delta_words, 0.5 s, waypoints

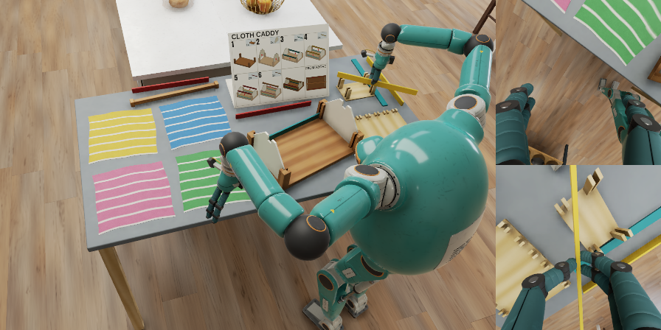R 575 1115 1400, 2 100 8, 29 -8 95, 1, tips 0 -9 145, 12 8 146, -12 8 146. L -2 1014 703, -3 100 0, 66 2 75, 126, tips 0 75 145, 12 -74 147, -12 -74 147. Base. Camera 2090, 4 77 64, 100 -5 0

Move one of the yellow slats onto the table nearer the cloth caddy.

R left 142 down 35 near 62 ccw 31 close 1t500514493i500489495m500489495 L right 0 tipaway 0t500500500 B500500500
